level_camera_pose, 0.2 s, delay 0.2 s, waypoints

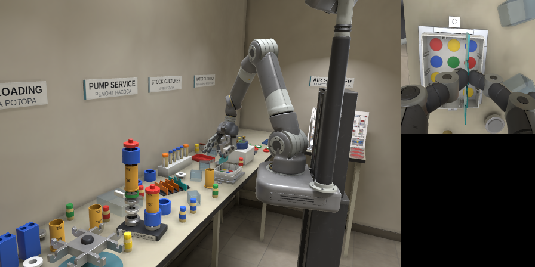R 134 462 1586, -16 98 -12, -89 -9 44, 0, tips 0 -11 175, 30 95 176, 0 8 177, -30 95 176. Base. Camera 595, 1 22 98, 100 -3 0
R533616647484598488411491544000t500500500i500500500m500500500r500500500 B500500500

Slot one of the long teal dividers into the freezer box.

R535618648484598488411491544000t500515493m500477488
